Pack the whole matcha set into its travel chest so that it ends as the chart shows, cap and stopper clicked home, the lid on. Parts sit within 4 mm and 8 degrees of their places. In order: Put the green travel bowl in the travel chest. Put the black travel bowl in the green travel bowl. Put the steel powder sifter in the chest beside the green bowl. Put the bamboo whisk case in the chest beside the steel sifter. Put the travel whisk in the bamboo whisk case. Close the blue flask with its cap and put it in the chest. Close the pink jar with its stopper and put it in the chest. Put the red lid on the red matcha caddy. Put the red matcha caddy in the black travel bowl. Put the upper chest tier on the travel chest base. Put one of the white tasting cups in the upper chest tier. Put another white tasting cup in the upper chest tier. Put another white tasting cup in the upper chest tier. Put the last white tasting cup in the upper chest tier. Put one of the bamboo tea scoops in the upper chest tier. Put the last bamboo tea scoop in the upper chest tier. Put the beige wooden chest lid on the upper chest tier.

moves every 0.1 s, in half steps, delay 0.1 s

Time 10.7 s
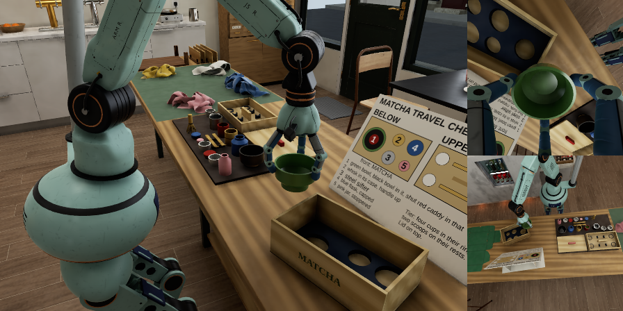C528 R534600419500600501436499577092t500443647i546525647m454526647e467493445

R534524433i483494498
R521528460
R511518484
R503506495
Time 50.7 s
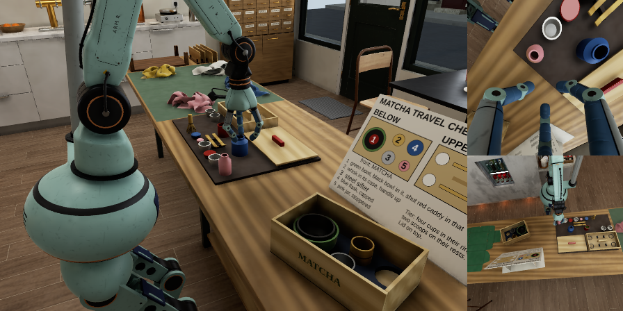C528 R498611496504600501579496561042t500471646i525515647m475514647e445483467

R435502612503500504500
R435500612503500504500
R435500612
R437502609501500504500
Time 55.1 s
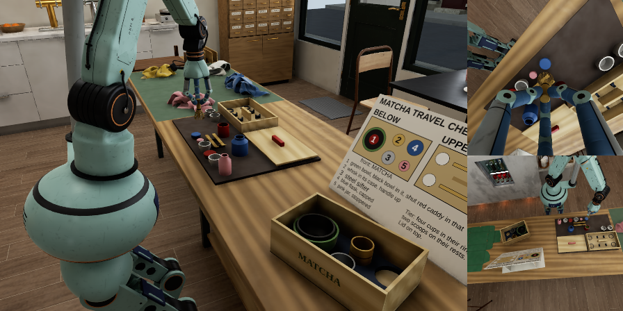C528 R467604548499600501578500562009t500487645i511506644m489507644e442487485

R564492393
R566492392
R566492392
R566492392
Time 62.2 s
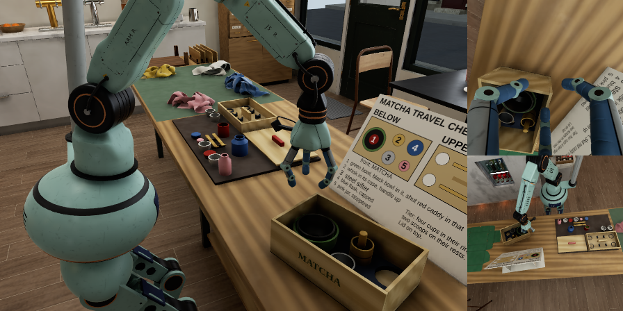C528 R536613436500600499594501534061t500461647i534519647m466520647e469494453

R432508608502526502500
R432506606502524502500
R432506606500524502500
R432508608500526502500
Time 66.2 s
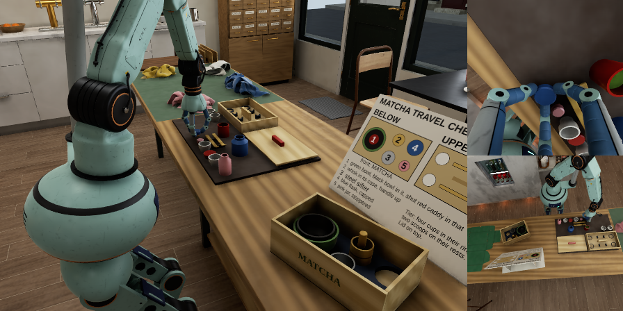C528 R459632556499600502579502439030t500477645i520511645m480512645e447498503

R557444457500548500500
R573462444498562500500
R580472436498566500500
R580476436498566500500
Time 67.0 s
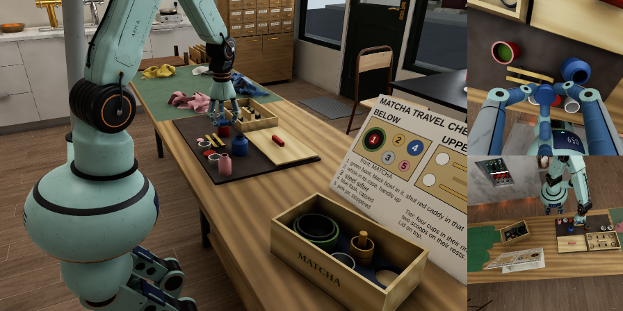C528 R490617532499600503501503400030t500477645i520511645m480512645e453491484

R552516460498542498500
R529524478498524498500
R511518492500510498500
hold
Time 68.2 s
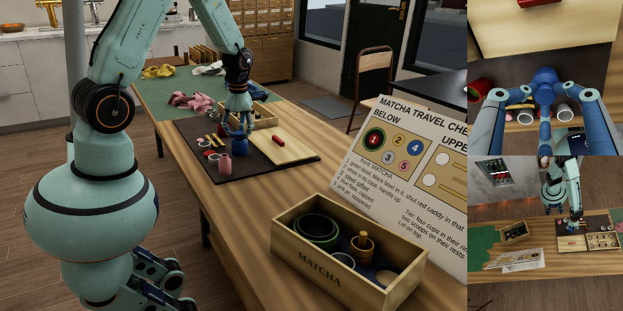C528 R500625524501600502474502404030t500478645i520511645m480512645e460495485

hold
hold
R500494500
R500474500
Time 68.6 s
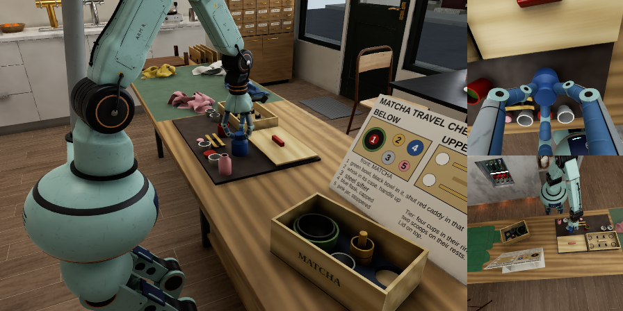C528 R500625524501600502474503404030t500478645i520511645m480512645e459495485

R500458500i473486484m526486485
R500454500
R500472500
hold
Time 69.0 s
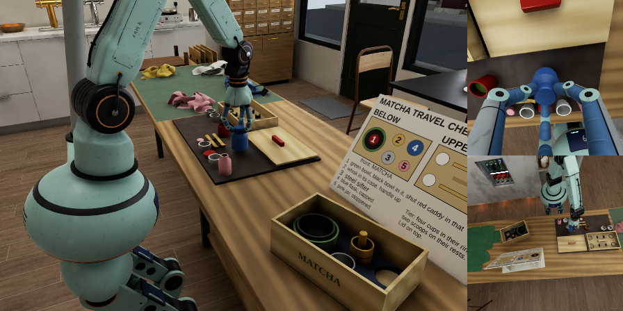C528 R500617524501600503474503404030t500478645i520512645m480512645e456491482

hold
R500476500
R503452493500502500500
R518446464500510500500
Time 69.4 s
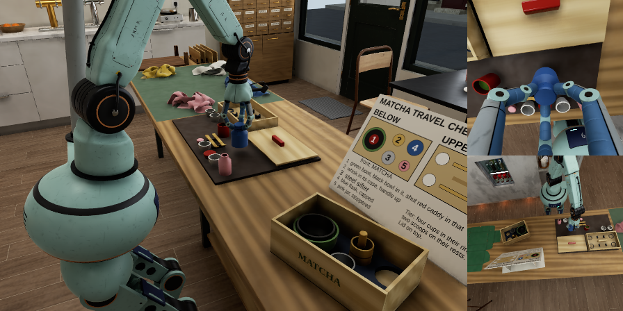C528 R500613524501600502473503404030t500478645i520512645m480512645e453489479

R536452432500518502500
R548464408498526502500
R554478394498530500500
R555486390498530498500
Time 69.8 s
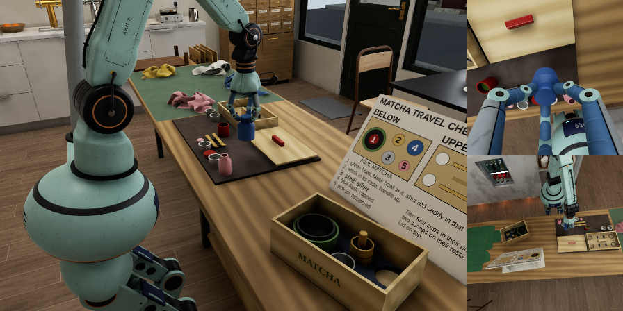C528 R508604508500600502459502409030t500478645i520512645m480512645e451486471

R556490386498530500500
R557492388498530500500
R557492388498530498500i473486484m527486484
R557492390498530498500
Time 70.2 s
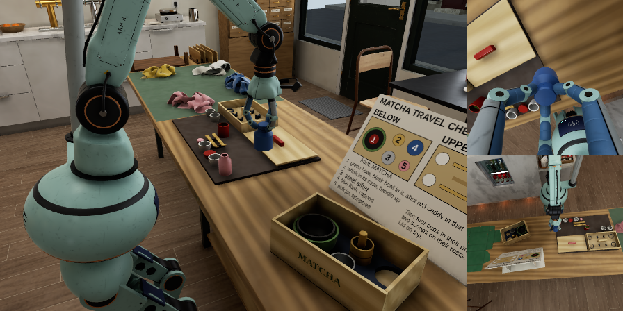C528 R521602484501600503439502421030t500478645i520512645m480512645e454486465

R557492388498530500500
R557492388498530500500
R557494388498530498500
R557494388498530498500
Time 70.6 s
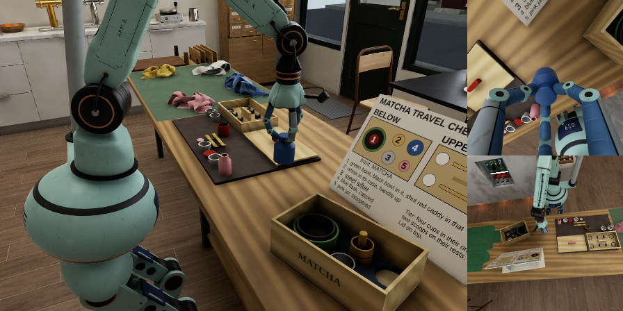C528 R534600459501600502423502437030t500478645i520512645m480512645e461490458

R557492388498530500500
R557492390498530500500
R559492389498530498500
R559492388498530498500
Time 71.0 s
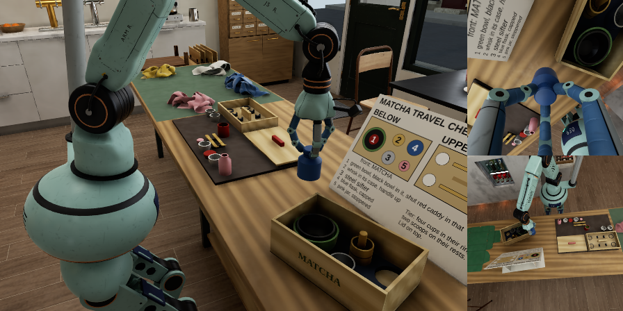C528 R546598435501600502410502456030t500478645i520512645m480512645e471496449

R559494388498530500500
R559494388498530500500
R559492388498530498500
R557494388498530498500
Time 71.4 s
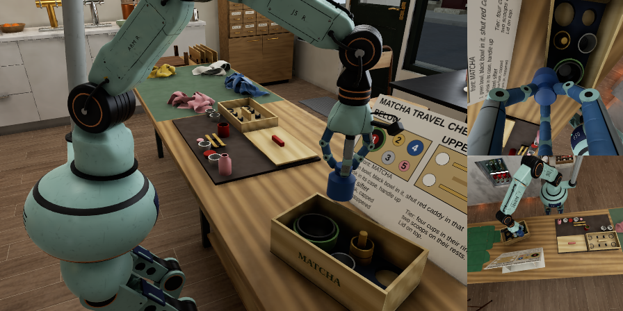C528 R559596410501600501403501477030t500478645i520512645m480512645e483507437

R555498390498530498500
R554508394498528498500
R551516401498526500500
R536540430500518500500
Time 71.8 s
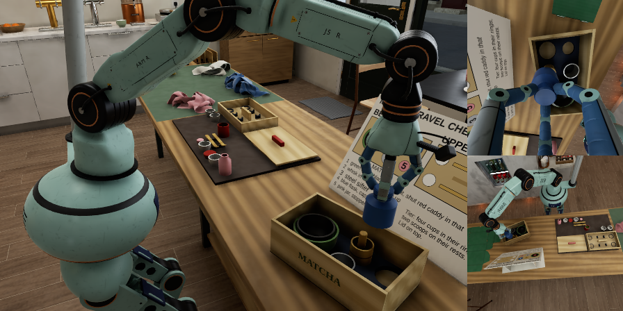C528 R571597387501600500400501499030t500478645i520512645m480512645e494530422

R518568466500508498500
R506580491498504498500
R502582500
R500572500
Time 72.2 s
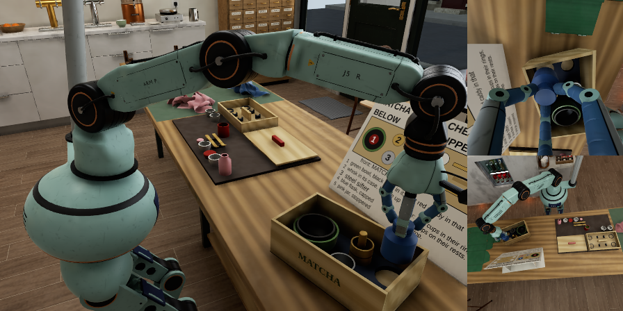C528 R575611380501600500400501506030t500478645i520512645m480512645e497540418

R500554500
R500530500
hold
hold
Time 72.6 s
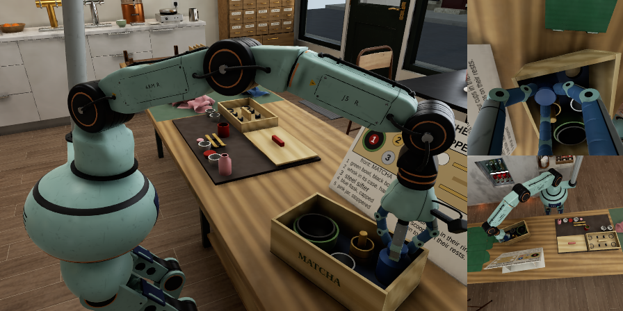C528 R575622379501600500400501506030t500478645i520512645m480512645e498542418

hold
hold
R500508502
R501516504
R500520502
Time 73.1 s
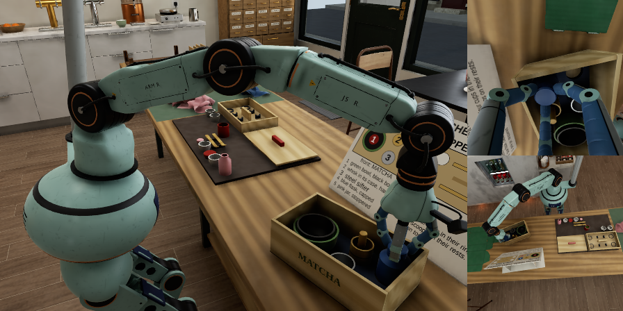C528 R575623380501600500400501506030t500478645i520512645m480512645e498542418

R500518500
R500510500
hold
hold
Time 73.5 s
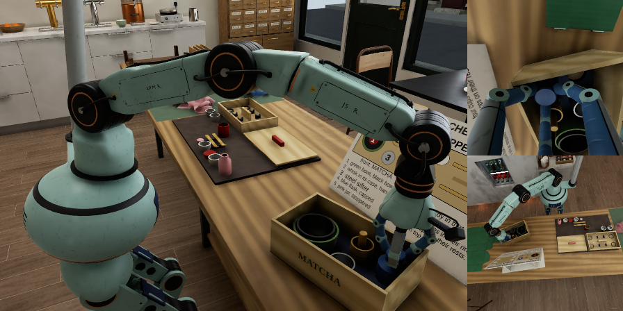C528 R575626380501600500400501506030t500478645i520512645m480512645e499543418

R500500500t500510495i485493493m515493493
Rt500501500i499500500m501500500
Rt500498500i502501500m498501500
Rt500496500i503502500m497502500
hold
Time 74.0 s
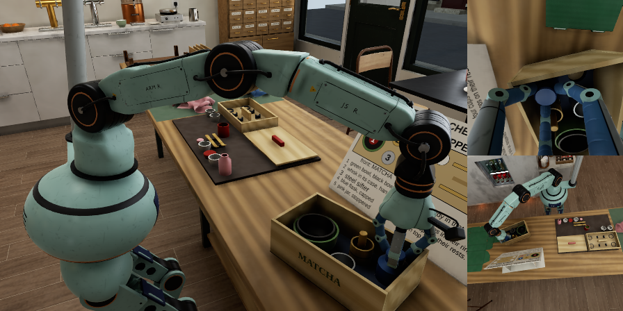C528 R575626380501600500400501506035t500475645i522514646m478514646e499543418

hold
Rt500498500i501500500m498501500
Rt500498501i502501501
R500494500t500497501m498501501
R500480500i502501501
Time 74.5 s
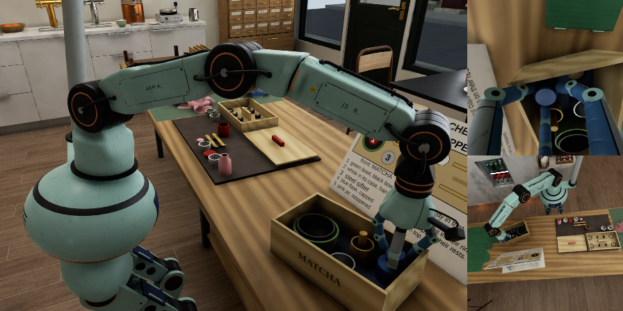C528 R575625380501600500400501506041t500471646i525515646m475515646e498543418

R500472500
R500472500i501500500m499500500
R500478500
hold
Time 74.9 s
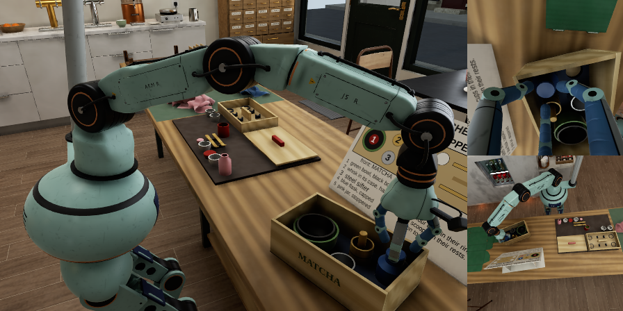C528 R575620380501600500400501506044t500470646i526515647m474516646e498541418

hold
hold
R497478505500496500500t500502500i496498499m503498499
R489458516500488500500t500510497i487492495m513492495
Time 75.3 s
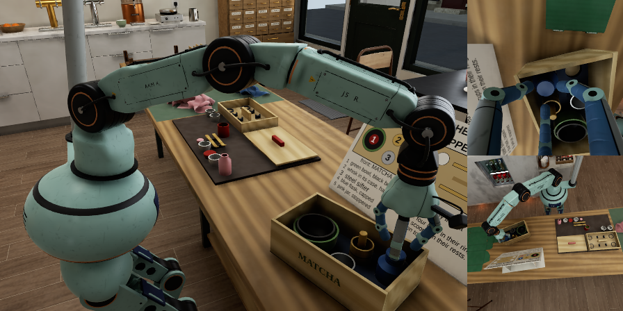C528 R574616381501600500400501504041t500471646i524514646m475515646e497539419

R468460549500470500500t500503500i496497499m504497499
R446474581500450500500t500510497i487493495m513493495
R433488602500436502500t500497502i505503503m495503503
R428498607500432502500
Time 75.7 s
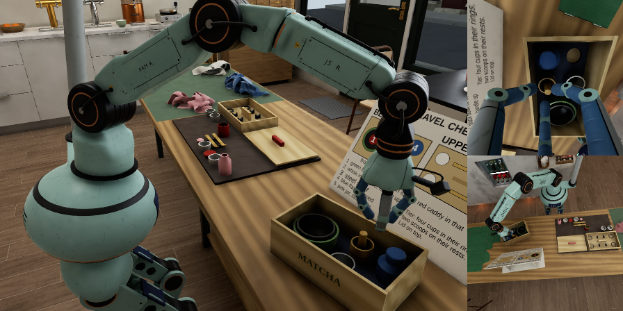C528 R564612396502600500404501470022t500479644i515509643m484509643e489518430

R428504607500432502500t500494502
R427506609502430502500
R427508609502430502500
R428508607500430502500
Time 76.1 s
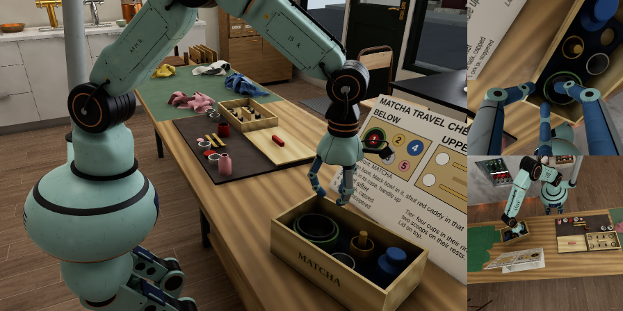C528 R548613419502600500432501426037t500473647i523513647m477514647e478502443

R426508607501430504500
R427508609501430504500
R430508606502432502500
R430508606502432502500
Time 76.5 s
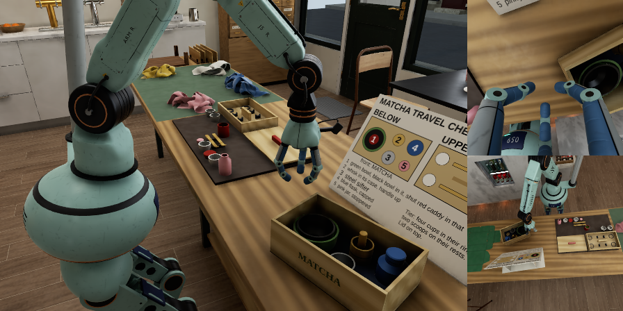C528 R532615443501600500480500402037t500473647i523513647m477514647e468493454

R428508607500432502500
R428508607500430502500
R430506606502430502500
R430506606502432502500
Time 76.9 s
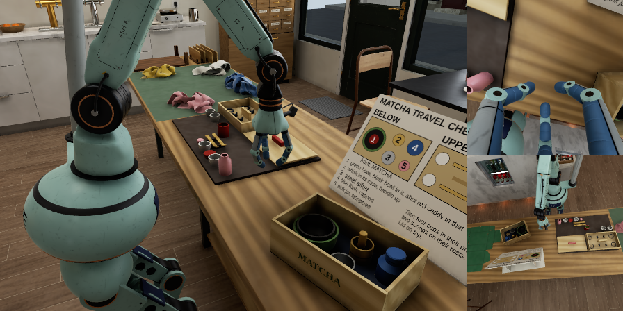C528 R516616467501600500533499406037t500473647i523513647m477514647e458488462

R431508608502432502500
R429510609500430502500
R429508609500432502500
R431508608502432502500
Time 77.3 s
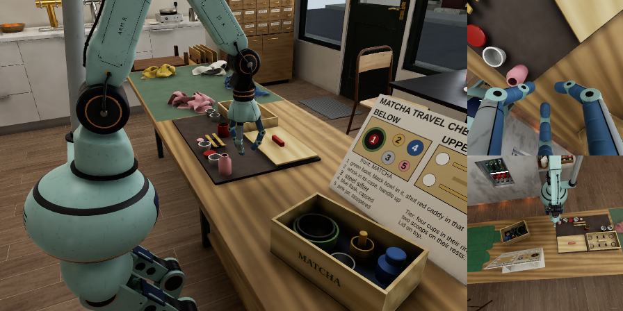C528 R499618490501600499576499435037t500473647i523513647m477514647e451486469

R431508608503432504500
R431508608502430502500
R432508608502432502500
R431508610502432502500
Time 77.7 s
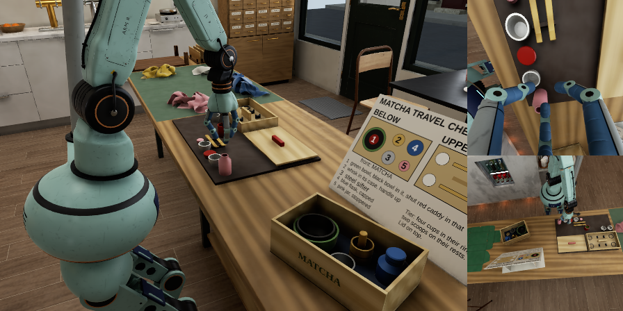C528 R483620514501600499599499483037t500473647i523513647m477514647e448486477

R431512610502432502500
R431516608502432502500
R437526599500438502500
R447536587500446502500
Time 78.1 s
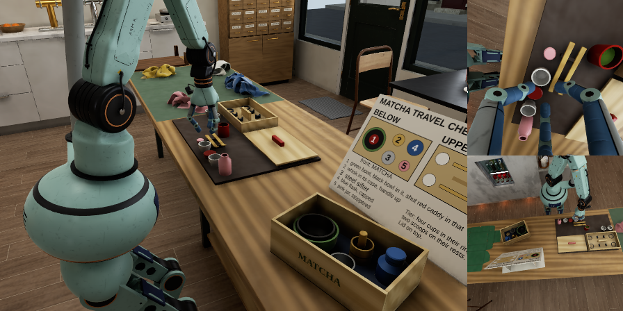C528 R468623536501600499594499533037t500473647i523513647m477514647e447490490

R469544552502468502500
R488546523502488502500
R499528506502498502500
R500508502
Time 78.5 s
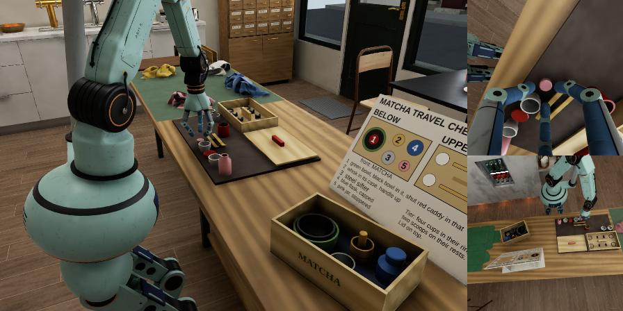C528 R463632543500600500588500547037t500473647i523513647m477514647e448496498

hold
hold
R502516500500498500500
R502530500
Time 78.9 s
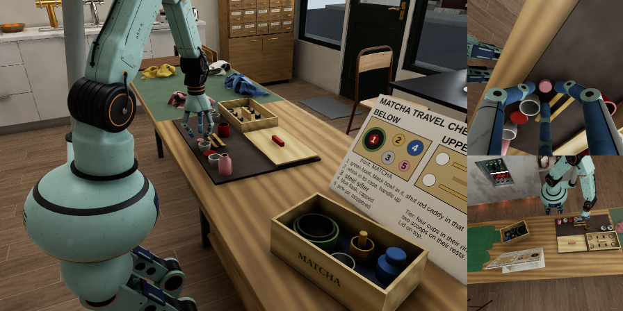C528 R463634543500600500588500548037t500473647i523513647m477514647e449496499

R500534502500498500500
R500530502
R500518500
hold
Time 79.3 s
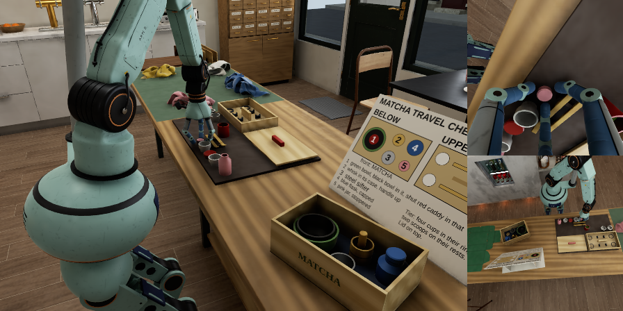C528 R463639544500600500588500548037t500473647i523513647m477514647e451500503

hold
hold
Rt500511500i495497500m509495500
hold
Rt500505500i495497500m505497500
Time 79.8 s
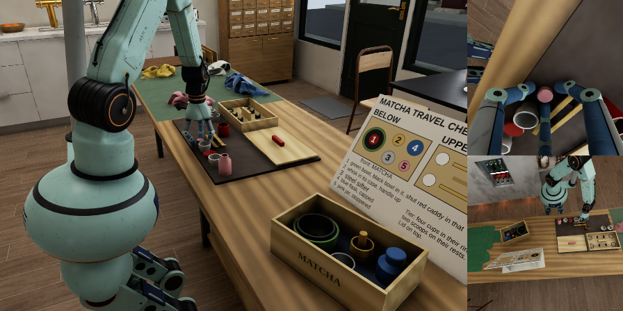C528 R463639543500600500588500548030t500478647i521512647m480512647e451500503

Rt500503500i495497500m504498500
Rt500504498i494497497m506496497
Rt500511495i486492492m514492492
Rt500512495i486492492m515491492
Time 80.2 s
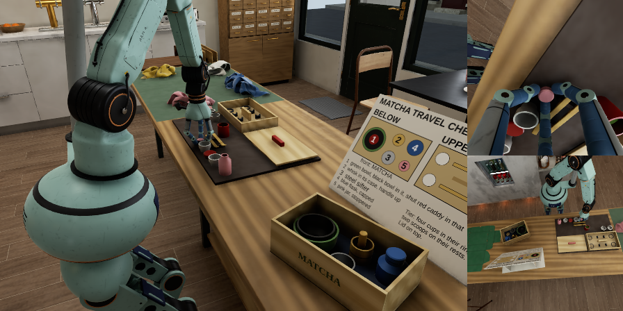C528 R463639543500600500588500548022t500482647i518510647m484509647e451500503

Rt500510496i488493494m513493493
hold
hold
R500478500
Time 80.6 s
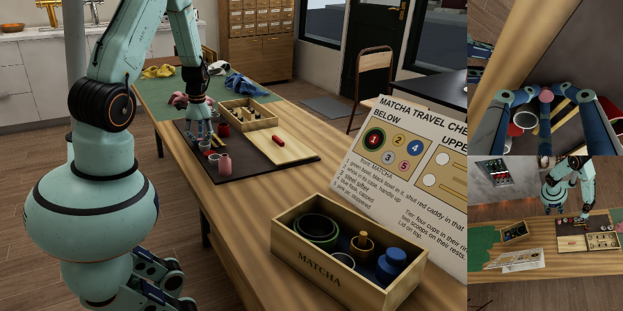C528 R463639543500600500588500548020t500483646i517510646m484509646e451500503

R502452498
R507434484500496500500
R514428467500490500500t500509496i489494495m512494494
R529440436498484500500
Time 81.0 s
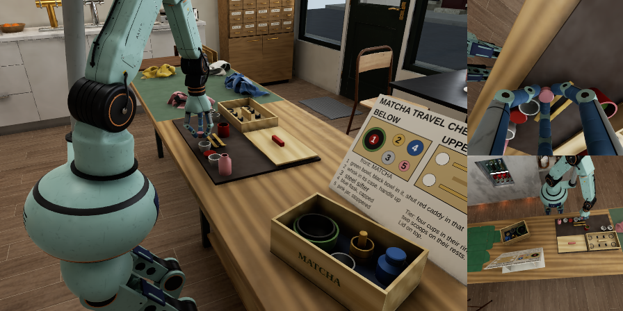C528 R465628541500600501586499550020t500483646i517510646m484509646e447492493

R542458407498476500500t500511495i487493493m514493493
R547472394500472500500t500512494i485492492m516492491
R551480389500472500500i484491492m516491491
R549486389498472500500
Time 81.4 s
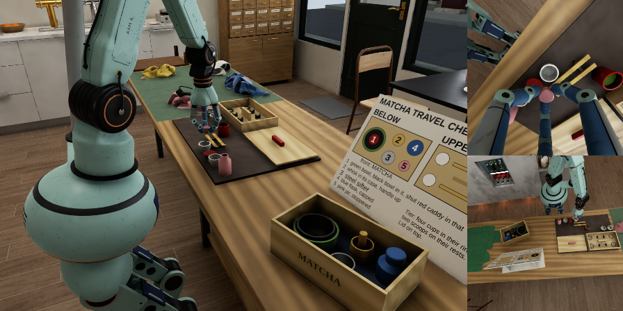C528 R474619521500600501576499565020t500484646i517510646m485509646e445485476

R549490389498470500500t500512494i484491491m517491490
R546498396498472498500t500513494i483491491
R540506409498476498500
R529518438498484498500
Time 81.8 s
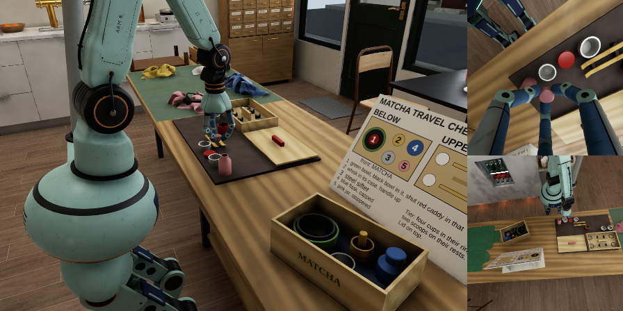C528 R484618498500600502560499580020t500484646i517510646m485509646e444483468

R518526464498490498500
R507518484
R503506493t500511495i485492492m515492492
Rt500509496i488494494m512493494
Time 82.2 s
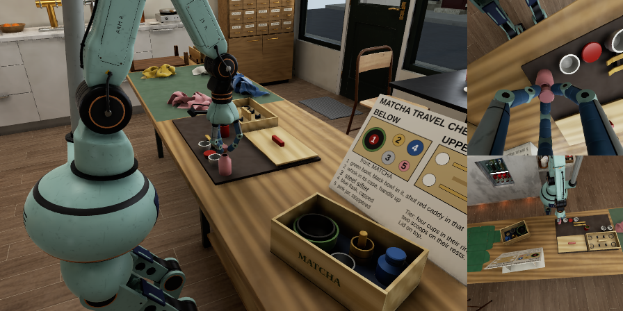C528 R488621491500600501555499584020t500484646i517510646m485509646e447484468

hold
R500502502
R500512500
R502522498
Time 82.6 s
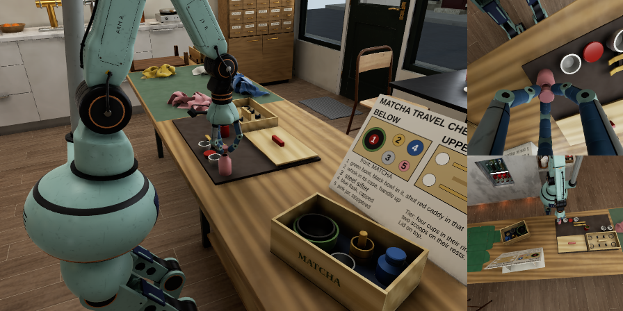C528 R488622491500600501555499583020t500484646i517510646m484509646e449485469

R502526498
R500526500
R500516500
R500512500t500511495i485491492m515491492
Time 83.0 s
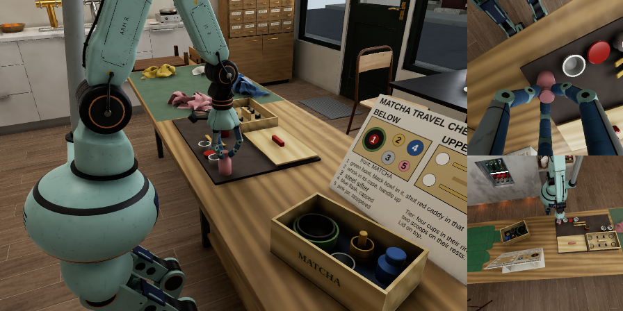C528 R488626490501600501555499583020t500484646i517510646m485509646e452486471

Rt500514493i481489490m519489489
Rt500517491i478487487m522487486
R500508500i477487487m523487486
R500492500t500517491i477487486
R500474500t500518491i476486486m523486485
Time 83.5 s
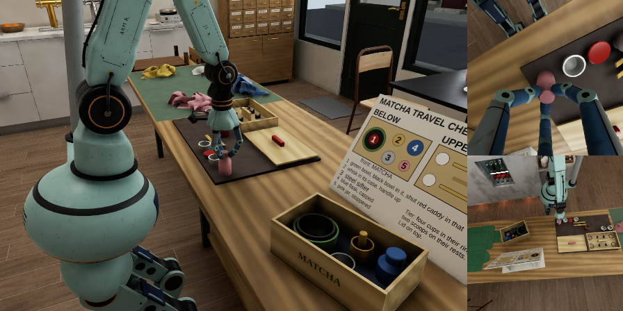C528 R488625490500600501555499583019t500484645i517510646m485509646e451486470

R500458500t500516492i479488488m521487487
R500456500t500512494i483491491m517490490
R500474500m516490491
Rt500513494i482490491m518490490
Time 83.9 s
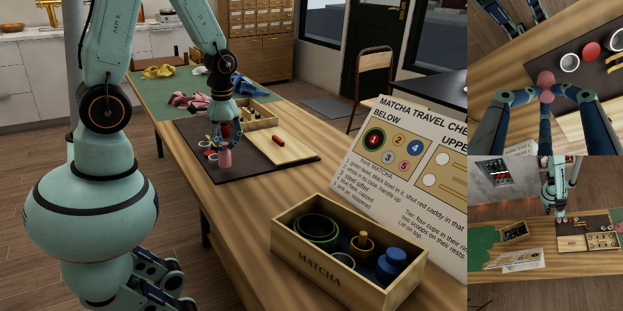C528 R488617490501600501555499583020t500484646i517510646m485509646e444483467

Rt500515492i480489489m520489488
Rt500517491i478487487m523487486
R500498500i478488487m522487486
R500480500
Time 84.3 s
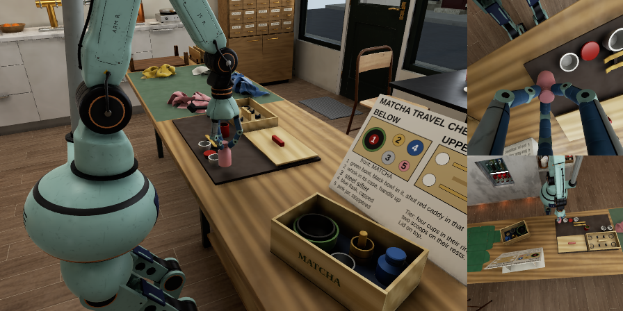C528 R488617490500600501555499583019t500484646i517510646m485509646e444483467

R502458500t500516492m521488487
R516446475500498500500
R535446439500494500500i479488488
R552458409500490502500
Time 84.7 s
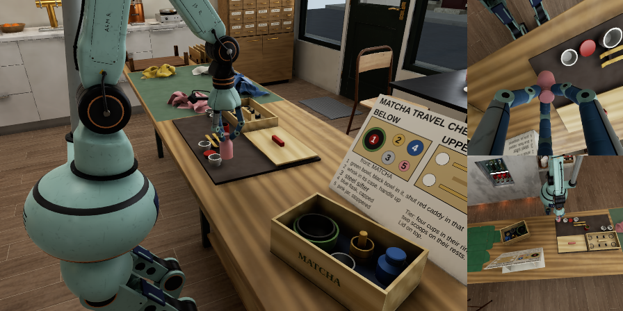C528 R492607484501600501553499585019t500484646i517510646m485509646e436480462

R562472395498488502500
R565482388498488500500
R564488386498488498500
R566490384498488498500
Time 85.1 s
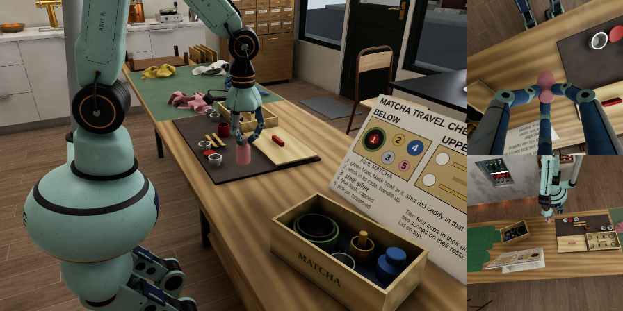C528 R508601457500600502544498590019t500484646i517510646m485509646e441481460

R568490384496486501500
R568490384496486501500
R568492384498488498500
R566492386498488498500
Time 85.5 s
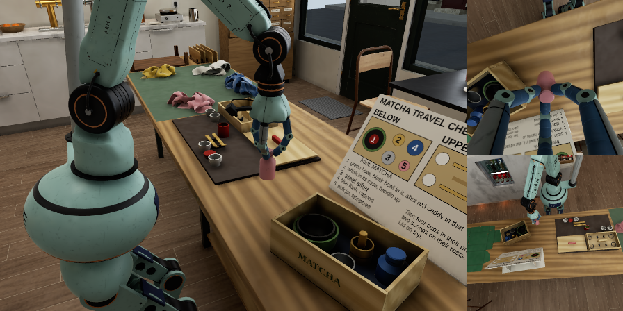C528 R521599435500600502536499593019t500484646i517510646m485509646e453485453

R566490386498488498500
R566490386498488498500
R566492384498488500500
R566492386498488500500
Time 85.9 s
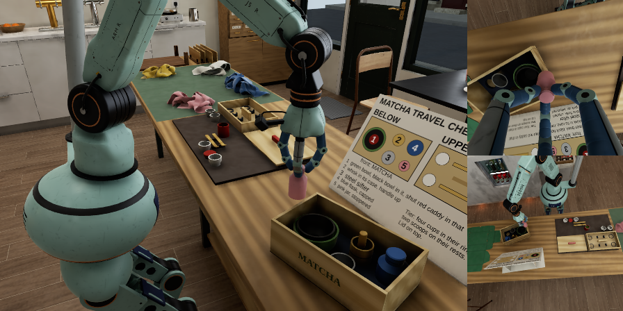C528 R535597410499600501527499596019t500484646i517510646m485509646e466493442

R568492386498488498500
R568492384498488498500
R566494386498486498500
R567504388498488498500
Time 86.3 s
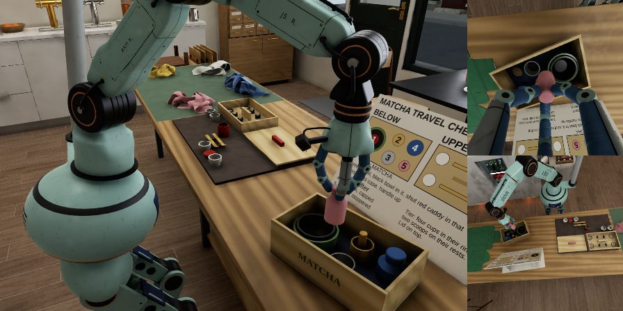C528 R550595385499600501518499598019t500484646i517510646m485509646e479507428

R565514388498488498500
R548540418500490498500
R525570459
R510584486
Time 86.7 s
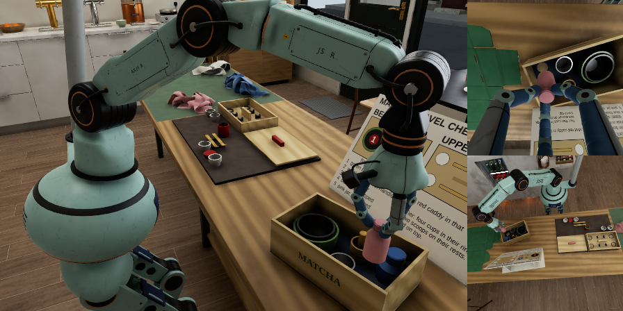C528 R561603368499600501511499599019t500484646i517510646m485509646e489527414

R504588497498500498500
R500578502
R500562502
R500536500
